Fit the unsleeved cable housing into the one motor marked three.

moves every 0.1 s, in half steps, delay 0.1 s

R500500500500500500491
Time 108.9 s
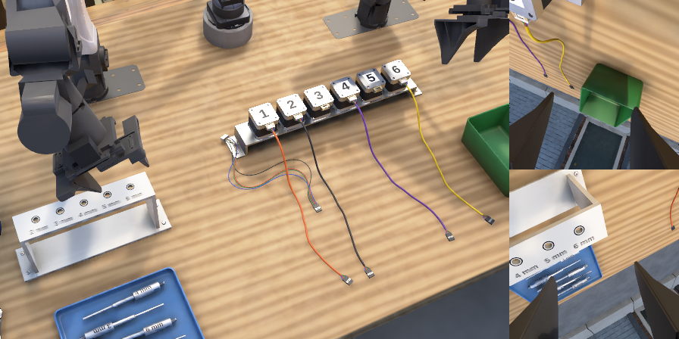C555 R461704385544586473588464531075 L600717460503576435589528537075

R510502513496498502500
R526504535489492507490
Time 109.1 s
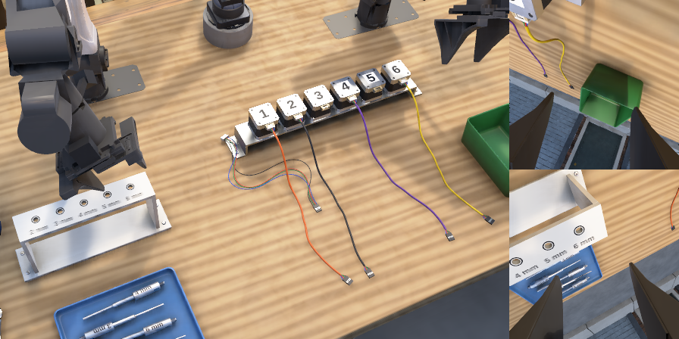C555 R461704385544586473588464531066 L600717460503576435589528537075

R545512567485486511500
R562518597481478516491
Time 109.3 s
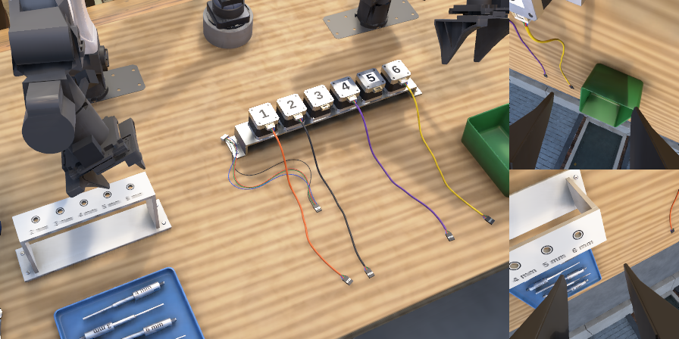C555 R464706389544586475587466535056 L600717460503576435589528537075

R570522609477476518500
R569530608477476518490
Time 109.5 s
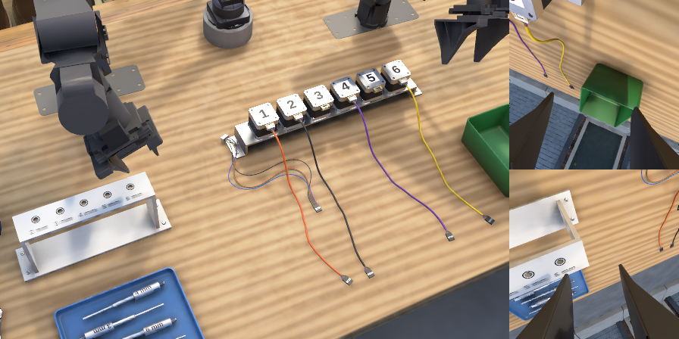C555 R470707399543587476585470544047 L600717460503576435589528537075

R567542604479476519500
R567548598479478519491
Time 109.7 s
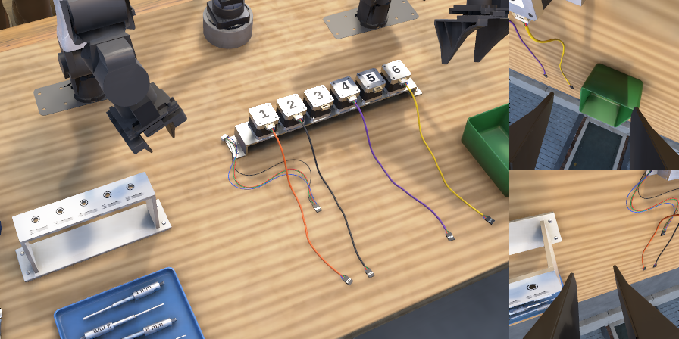C555 R474709407542588477582474551037 L600717460503576435589528537075

R566552595477480518500
R567552598477480518500
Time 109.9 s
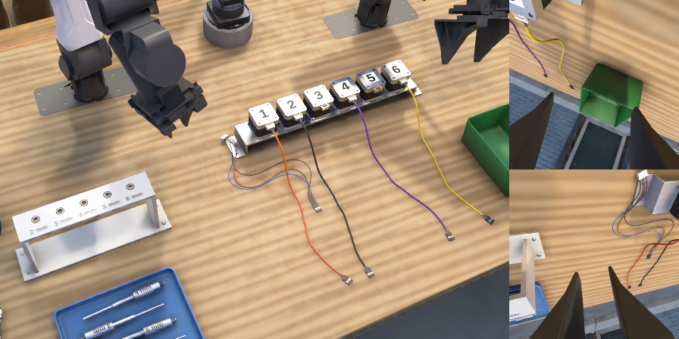C555 R481714419540589479576480562028 L600717460503576435589528537075

R560560593479484519500
R552572581482488521500
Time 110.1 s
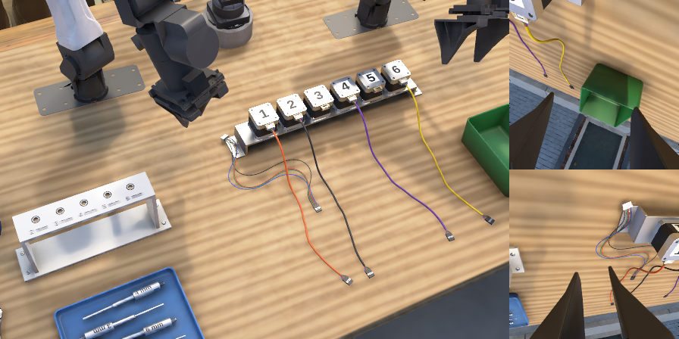C555 R485717426538591480572485568028 L600717460503576435589528537075

R542574559485494518500
R533568538487498515500
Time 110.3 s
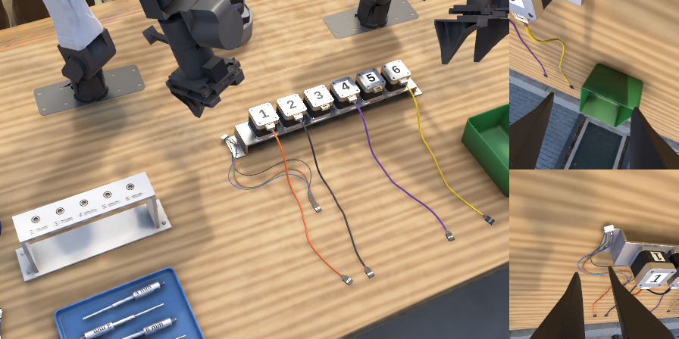C555 R489722435534592480567492574028 L600717460503576435589528537075

R523550519488502511500
R516528503
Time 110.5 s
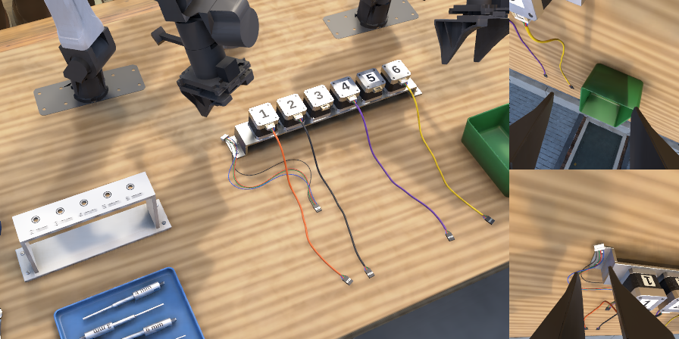C555 R491727439530593479566496575028 L600717460503576435589528537075

hold
hold
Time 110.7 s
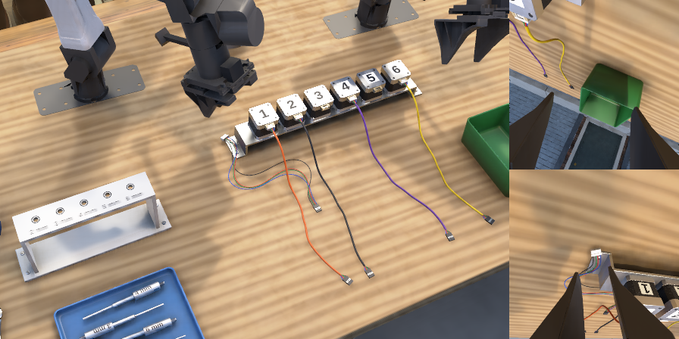C555 R492727439530593477566497575028 L600717460503576435589528537075

R506512492494506498492
R511510491492506488500
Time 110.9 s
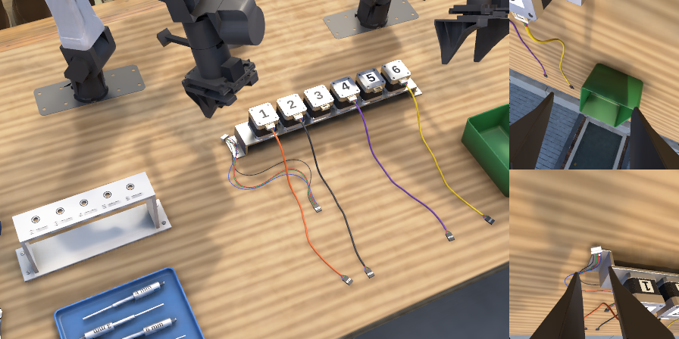C555 R492727438530592477567497575028 L600717460503576435589528537075

R517510486485510477500
R525522479479512466500
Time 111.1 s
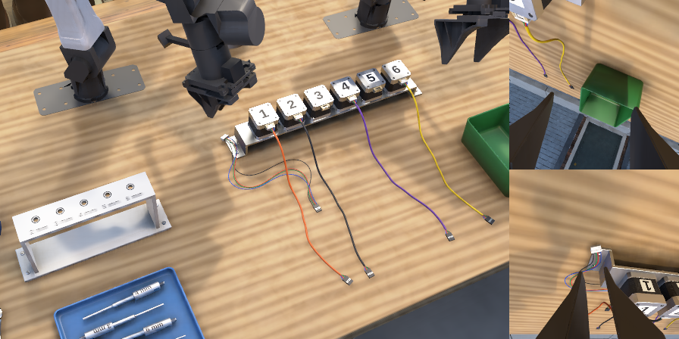C555 R492729438531592475567497574020 L600717460503576435589528537075

R536528476474516457500
R544530472473516454500
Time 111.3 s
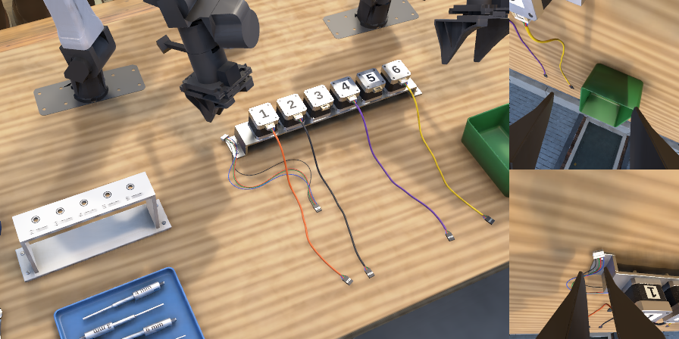C555 R492731438535590472568496573020 L600717460503576435589528537075

R547530469475516458500
R543530468482514469500
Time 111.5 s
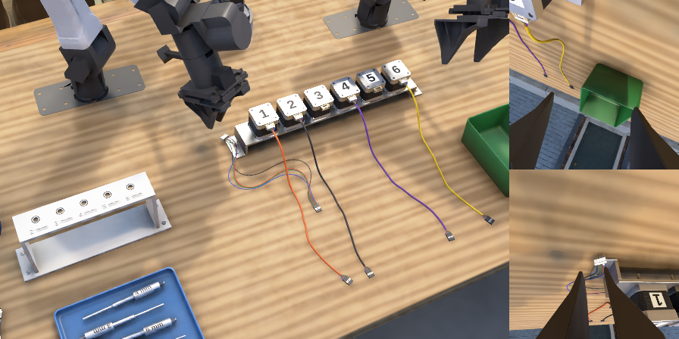C555 R493736437541585466570494571020 L600717460503576435589528537075

R536526470486512480500
R531518476490508487500
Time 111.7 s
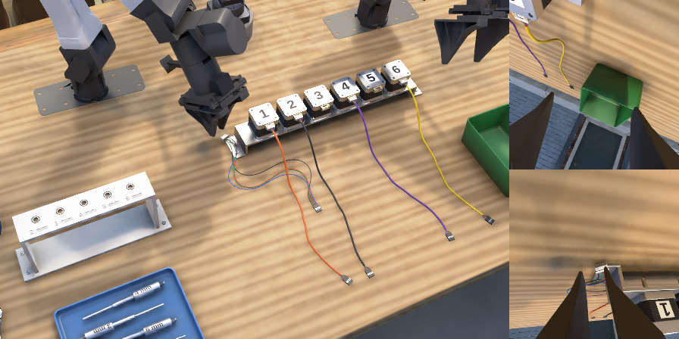C555 R495738435544581463572493569020 L600717460503576435589528537075

hold
hold
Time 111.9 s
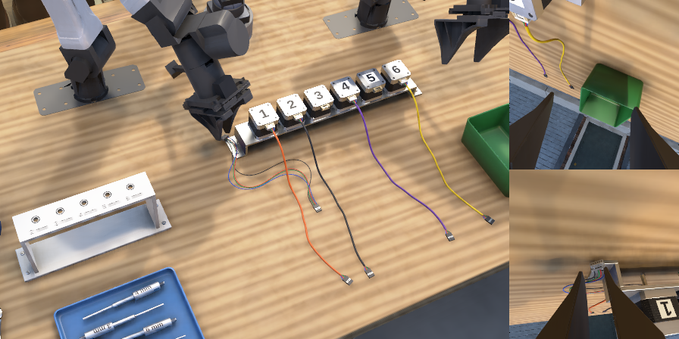C555 R497739434546580461572492569020 L600717460503576435589528537075

hold
R502510491
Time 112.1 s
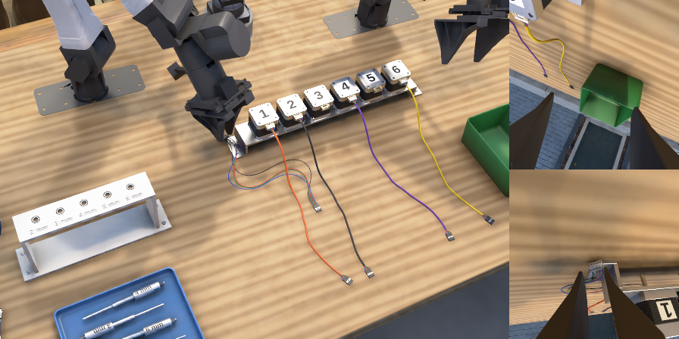C555 R497739434546580461572492569020 L600717460503576435589528537075

hold
hold
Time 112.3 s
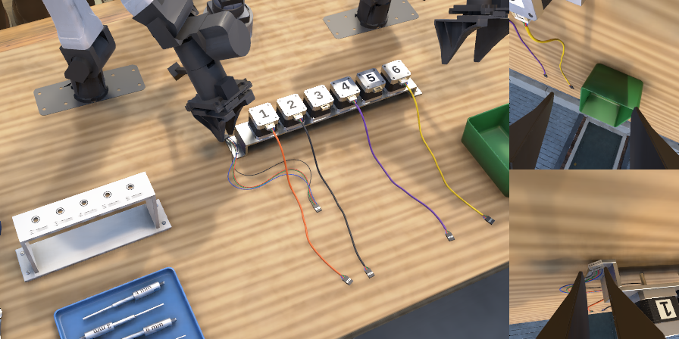C555 R498738433547579461572492569020 L600717460503576435589528537075

hold
hold
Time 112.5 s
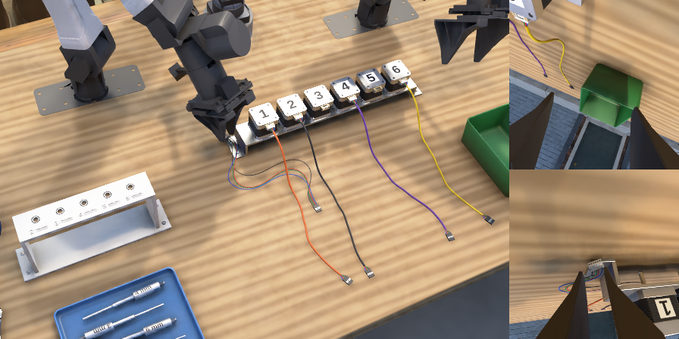C555 R498738433547579461572491569020 L600717460503576435589528537075

hold
hold
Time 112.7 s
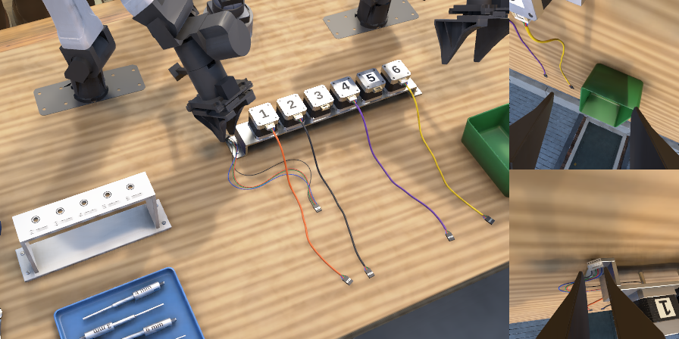C555 R498738433547579461572491569020 L600717460503576435589528537075

hold
hold
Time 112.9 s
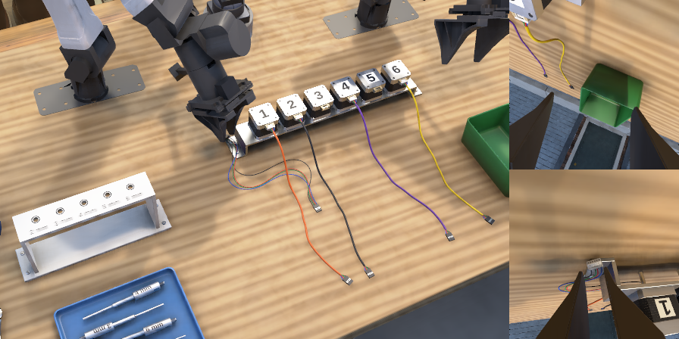C555 R498738433547579461572491569020 L600717460503576435589528537075

hold
R501512493500510500500
R505510491500514497500
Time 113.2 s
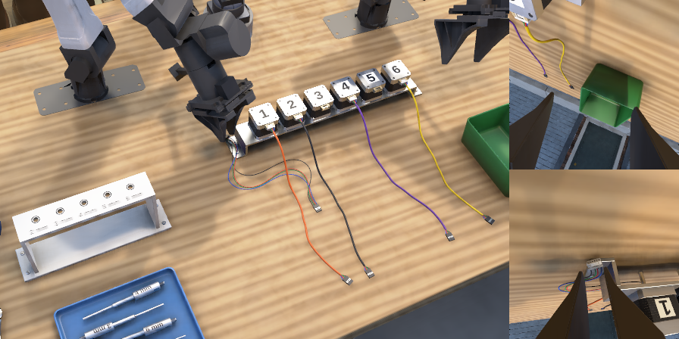C555 R498738433547579461572491569020 L600717460503576435589528537075

R506512490500516497500
R506510490500514497500
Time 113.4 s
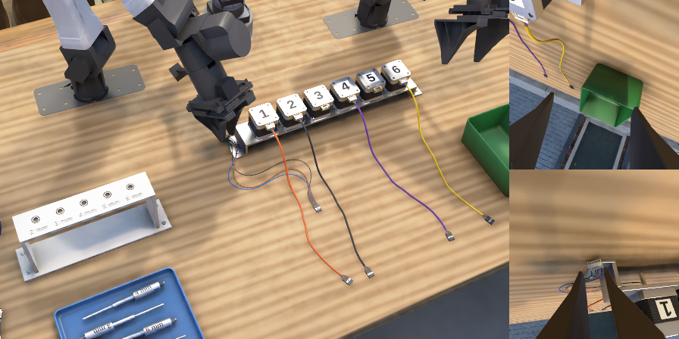C555 R498739433546579461573491568020 L600717460503576435589528537075

hold
hold
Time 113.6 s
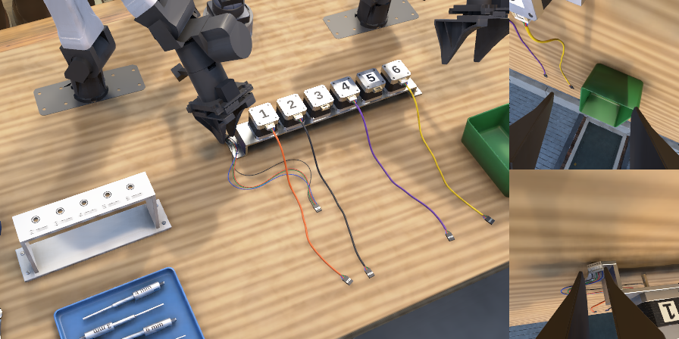C555 R498740433545580460575491566020 L600717460503576435589528537075

hold
hold
